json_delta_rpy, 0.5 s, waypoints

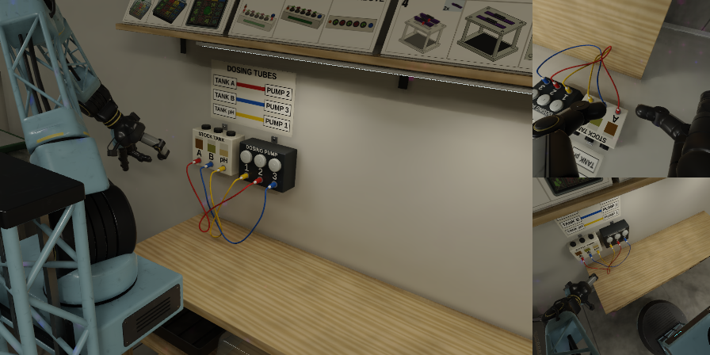R 637 416 1101, 59 -30 -75, 4 94 -34, 44, tips 0 -35 158, 30 125 157, 0 32 161, -30 125 157. Base. Camera -405 -651 1632, 79 49 -37, 54 -84 5

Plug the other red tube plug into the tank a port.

{"arm": {"position": {"x": -49.8, "y": 2.8, "z": 19.7}, "rotation": {"roll": -0.4, "pitch": 0.3, "yaw": -0.3}, "thumb": {"thumb_x": 0.0, "thumb_y": 0.1, "thumb_z": 0.1}, "index": {"index_x": 0.0, "index_y": -0.5, "index_z": 0.8}, "middle": {"middle_x": 0.0, "middle_y": 0.1, "middle_z": -0.1}, "ring": {"ring_x": 0.0, "ring_y": -0.4, "ring_z": 0.4}}, "base": {"forward": -0.2, "left": 0.0, "turn_left": 0.0}}
